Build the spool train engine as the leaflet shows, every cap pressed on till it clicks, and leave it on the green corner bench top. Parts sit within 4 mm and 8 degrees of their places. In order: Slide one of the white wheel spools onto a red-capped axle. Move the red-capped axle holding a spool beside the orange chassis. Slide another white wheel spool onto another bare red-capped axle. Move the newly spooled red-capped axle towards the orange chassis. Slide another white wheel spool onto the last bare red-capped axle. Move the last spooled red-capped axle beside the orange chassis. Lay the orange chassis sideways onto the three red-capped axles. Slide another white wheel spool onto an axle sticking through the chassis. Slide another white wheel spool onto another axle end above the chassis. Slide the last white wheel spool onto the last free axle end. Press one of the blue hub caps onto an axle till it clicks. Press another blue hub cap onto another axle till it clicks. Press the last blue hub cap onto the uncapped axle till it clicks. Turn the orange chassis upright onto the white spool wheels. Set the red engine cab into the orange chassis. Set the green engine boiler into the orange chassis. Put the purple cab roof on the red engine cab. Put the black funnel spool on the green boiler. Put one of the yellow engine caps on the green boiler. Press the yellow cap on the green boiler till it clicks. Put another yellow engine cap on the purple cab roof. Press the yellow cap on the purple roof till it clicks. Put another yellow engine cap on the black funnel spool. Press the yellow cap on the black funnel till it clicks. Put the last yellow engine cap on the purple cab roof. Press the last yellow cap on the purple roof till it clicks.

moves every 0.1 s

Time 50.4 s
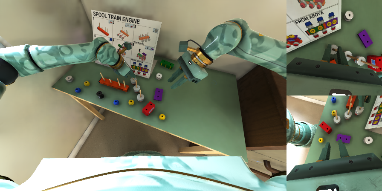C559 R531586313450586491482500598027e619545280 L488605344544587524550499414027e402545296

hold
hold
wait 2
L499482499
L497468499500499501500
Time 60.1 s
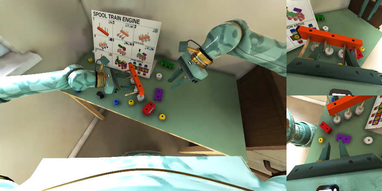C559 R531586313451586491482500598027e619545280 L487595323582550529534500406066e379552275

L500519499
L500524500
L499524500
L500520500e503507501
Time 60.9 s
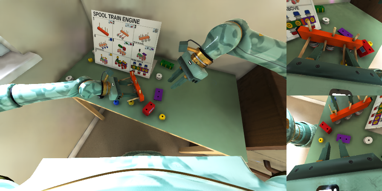C559 R531586313451586491482500598027e619545280 L487610323582550529534500406074e382558276

hold
hold
hold
hold
R497509516501509500500 L494484499
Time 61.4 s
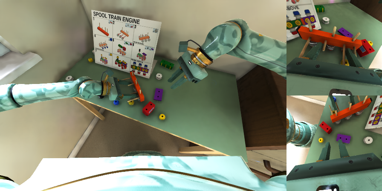C559 R531586314450586492484500599027e619545280 L487610323582550529534500406078e382558276

R495520533501518500510 L486467500500500502500
R494526542500523500500 L477461503498500507500
R494529547500527500516 L470460505495500512500
R495530549501528499500 L466461506494500514500
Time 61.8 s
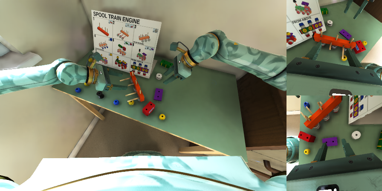C559 R529599333451587510520500598047e614551284 L476593325574561527534501406078e376546272

R495530548501527499508 L464463507494500515500
R495529547501527500500 L463464509494500515500
R496527544501525500503 L462463509494500515500e497471496
R498521534501520500500 L463464508494501514500e500472498
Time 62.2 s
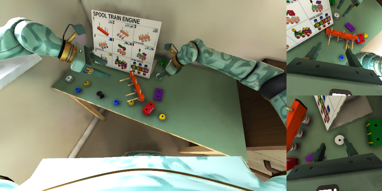C559 R527610352458587527554500584058e605558289 L459577329559578522534500406078e373533269

R499514524501514500500 L466467508495500513500
R500507512501508499500 L473474506496500511500
R500503503 L481482504497500508500
L490490503498500504500
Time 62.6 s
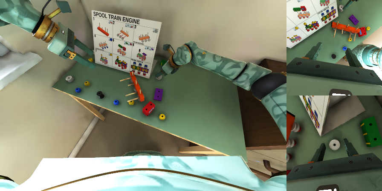C559 R527614357462587531562499579058e601561291 L449567332548586517534500406078e374525269

R500499500
L500500500500500501500
hold
hold
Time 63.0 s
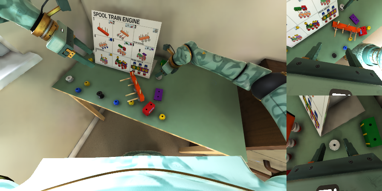C559 R527614357462587532562499579058e601561291 L449567332547587517534500406078e374525269

R498509499
R498517499
R499517499 L500500499
R500511500
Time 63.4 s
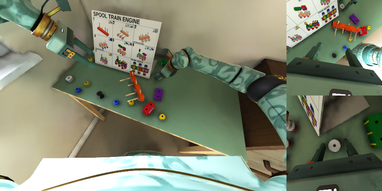C559 R526620357462587531562499579058e600563291 L449567332547587517534500406078e374525269

R500506500
R500504499
R500503499
hold
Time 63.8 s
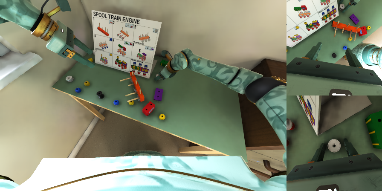C559 R526622357462587531562499579058e599565290 L449567332547587517534500406078e374525269

hold
R500499500500500500460
R500499500500500500460
R500499499500500500460
R500499499
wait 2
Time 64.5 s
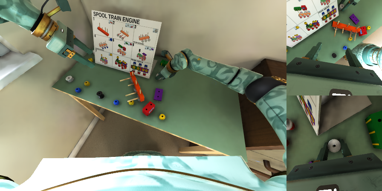C559 R526622357462587531562499579036e599565290 L449567332547587517534500406078e374525269

R500499500500500501463
hold
hold
hold
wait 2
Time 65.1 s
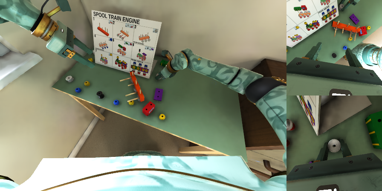C559 R526622357461587531562499579036e599565290 L449567332547587517534500406078e374525269

R500484499
R500467499500501499500
R498457498500502499500
R494454496500502500500
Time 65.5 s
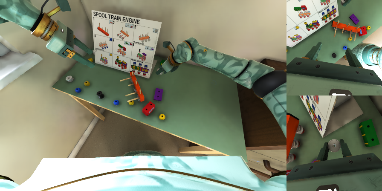C559 R525607357462587533564499577036e601559292 L449567332547587517534500406078e374525269

R486456492500502500500
R477462488500502500500
R467473483500503500500
R461484479500503500500
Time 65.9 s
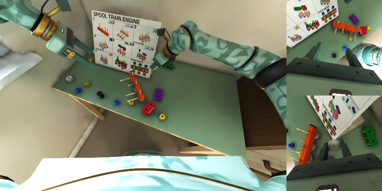C559 R514593351464587534567499574036e598552296 L449567332547587517534500406078e374525269

R458493477500502500500
R457498477499502500500
R459500479499502500500
R463500480500502500500
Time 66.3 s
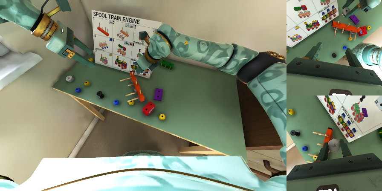C559 R496592342465587535569499572036e586551301 L449568332547587517534500406078e374525269

R471499484
R480499489500501501500
R490500494500501501500
R498500498
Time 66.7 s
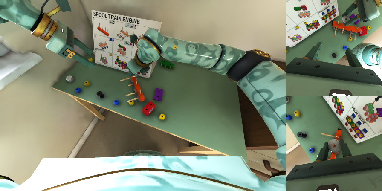C559 R488592338465587536570499571036e578551303 L449567332547587517534500406078e374525269

hold
hold
R496500511
R492501520
R493504518
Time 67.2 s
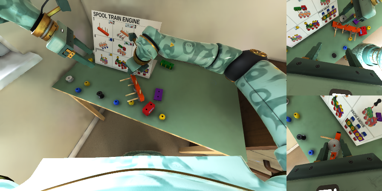C559 R487593343465587535570499571036e575551304 L449567332547587517534500406078e374525269

R496507511
R498507505
R500505501
R500504500
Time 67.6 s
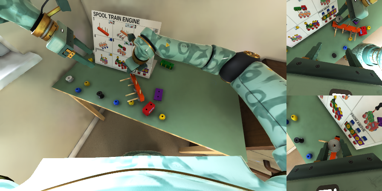C559 R486596346465587536570499571036e574553304 L449567332547587517534500406078e374525269

R500503499
R500502499
hold
hold
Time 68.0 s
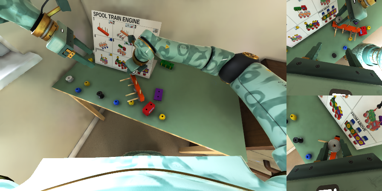C559 R485597346465587536570499571036e573554304 L449567332547587517534500406078e374525269

hold
R500506500
R500512500
R500512499
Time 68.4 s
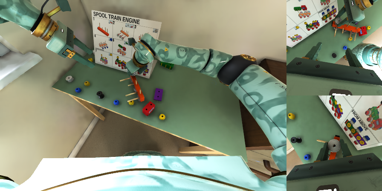C559 R485600346465587536570499571036e573555303 L449567332547587517534500406078e374525269

R501509499
R501506500
R500504500500500500522
hold
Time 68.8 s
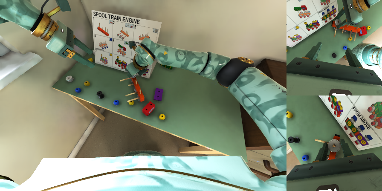C559 R486603346465587536570499571056e573557303 L449567332547587517534500406078e374525269

hold
hold
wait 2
R502484499 L494504503500491499500
R505467500 L487509506500482499500
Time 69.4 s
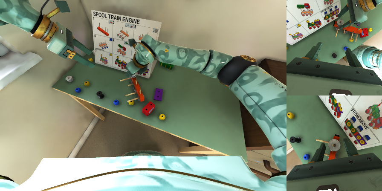C559 R486598346465587536570499571058e574556303 L447569333546586521542500409078e373525268

R515460501 L483511507501477499500
R528462502 L481512508501475499500
R536465503 L481513509502474499500
R540468503 L480513509502473499497
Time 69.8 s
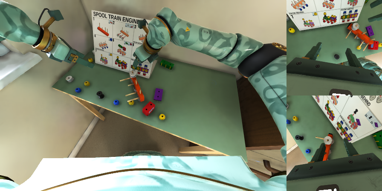C559 R499582347465587536570499571058e583546303 L438575337536585539573500432078e370528263

R542470503 L479513509502473498500
R543472503 L479513509502473499500
R543472504 L478513508501473499500e499502498
R543473504 L479513507502473499497
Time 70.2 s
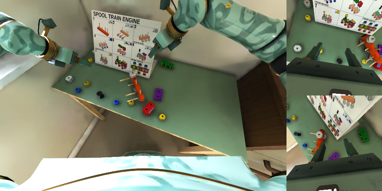C559 R517570348465587536570499571058e598539298 L429580341519583552594500466071e369530260

R543472504 L479513507502473500500
R543471503500500500500 L478513506502473500500
R543472503 L478513506502473500500
R542473503 L478513506502474500497
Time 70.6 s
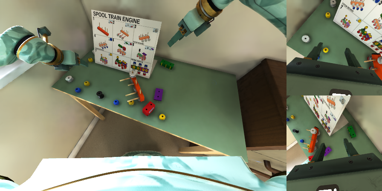C559 R536557350465586536570499571058e609533290 L419586344497582557600500506068e369532262

R540473504 L478513506502473500500
R536476503 L478513505502473501500e508500515
R528481502 L478513505502473501500e509499516
R520487501500500500500 L479513505502473501497
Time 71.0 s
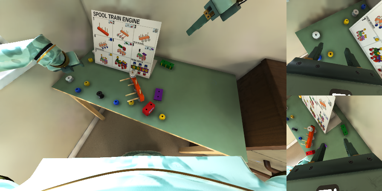C559 R551548351465587536571500571058e616529284 L410593347473580554589499545065e372533268

R510493501 L479513504501473501500
L479513503501474501500
L479513503501474501500e513501518
L480513502501474501496e516496521
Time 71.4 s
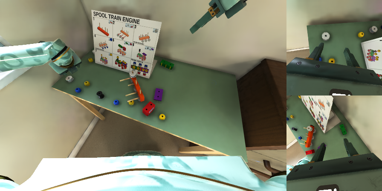C559 R552547352465587536571500571058e617528283 L400599349453579540564500577061e378534276

R500500499 L481512502501474502500e518493522
L480513502501474502500e518498520
L480513502501473502500e518502518
L481513501500473502497e521503520
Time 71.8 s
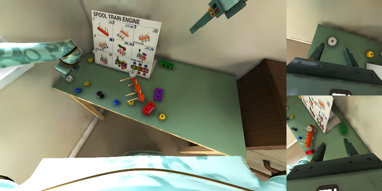C559 R552547352465587536571499571058e617528283 L391605350439577518528500596058e386534285

L482513501500474502500e521505519
L482513501500475502500
L483512501500475501500
L485511501501477501500
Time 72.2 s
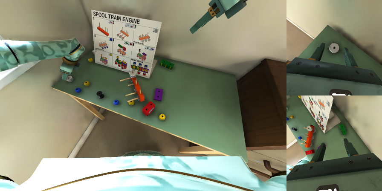C559 R552547351465587536571499571058e617528283 L383611351434575493489500599059e395538292

L488509501501482501500
L492506500500488501500
L496502500500494501500
hold
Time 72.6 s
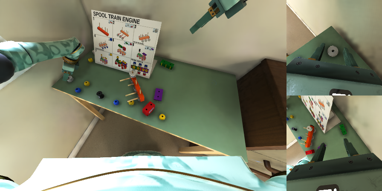C559 R552547351465587536571500571058e617528283 L380613351435574483474499596059e401542296

L500499499500500500500
hold
L500501500
L500509500
L501518500
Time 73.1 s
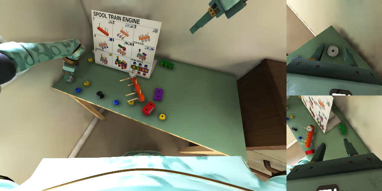C559 R552547351465587536571500571058e617528283 L380615351435574483474500596059e402544296

L501517500
L500511500
L500507500
L500504500
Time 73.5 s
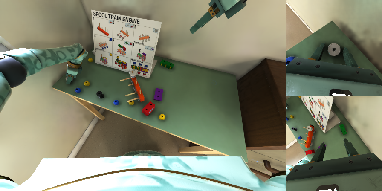C559 R552547351465587536571500571058e617528283 L381621351435574483474500596059e404548297

L500502499
hold
hold
L499500499500500500460
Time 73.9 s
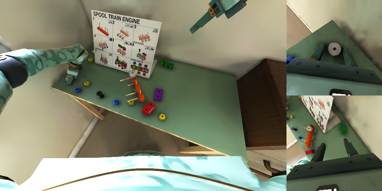C559 R552547351465587536571500571058e617528283 L381621351435574483474500596058e404548297

L500500500500500500460
L500500500500500500460
L500500500500500500490
L500500499500500500490
L500500499500500500490
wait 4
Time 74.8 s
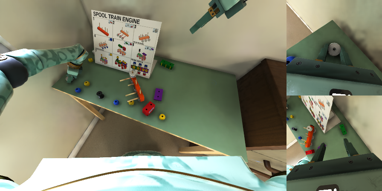C559 R552547351465587536571500571058e617528283 L381621351435574482474500596037e404548297

L503482499500502500500
L508464498500505500500
L520457496501508500500
L532461494500511500500
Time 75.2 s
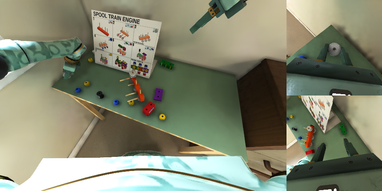C559 R552547351465587536571500571058e617528283 L385610350434574488481499598037e399539295

L542471492499512500500
L550482490499512500500
L553489489500512501500
L554491489500512500500
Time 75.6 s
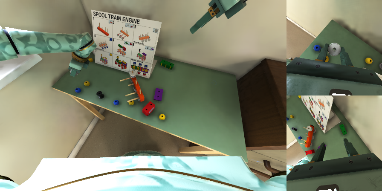C559 R552547351465587535571500571058e617528283 L406601346433574500500499600037e400530295

L554492489500513500500
L555493489500513500500
L555492489500513500500e526490511
L555492489499513500500e531486511
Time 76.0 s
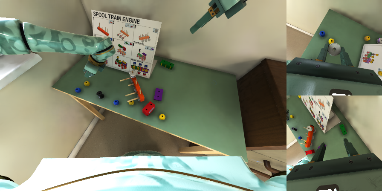C559 R552547351465587535571500571058e617528283 L429597342434574514519499598037e410526300

L554493489499512500500e533487510
L554493489500512499500
L554492489500513499500
L554492488500513500500
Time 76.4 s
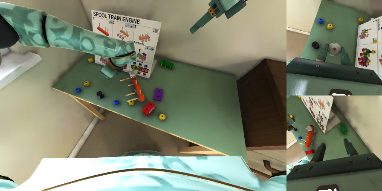C559 R552547352465587535571500571058e617528283 L453594337438574526538500593037e425522304

L554493489500513500500
L555493489500513500500
L554493489500512500500e544491499
L554493488500512500500
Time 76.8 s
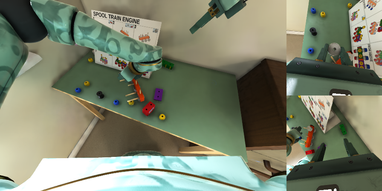C559 R552547351465587535571500571058e617528283 L477591332444574537555500584037e443519305

L552494489500513499500
L548498490500512499500
L537503492500509500500
L524507494500506500500
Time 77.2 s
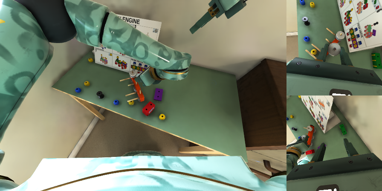C559 R552547351465587535571500571058e617528283 L498591328450574546568500573037e459519302

L511505498
L503501499500501499500
hold
hold
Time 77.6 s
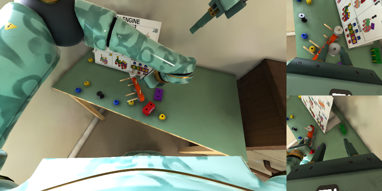C559 R552547351465587536571500571058e617528283 L501592327452574547570500571037e461520302

L485500505
L473502509
L474505508
L483507505
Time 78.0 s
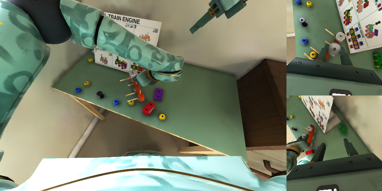C559 R552547351465587535571500571058e617528283 L493593330453574547570499571037e454520304

L492506502
L498505500
R500499499 L500504499
L500504499
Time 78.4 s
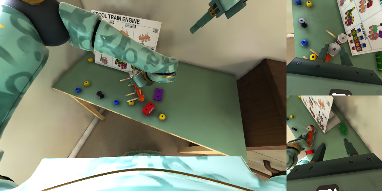C559 R552547351465587536571500571058e617528283 L490596330452574547570500571037e452521304

hold
L500500500
hold
hold
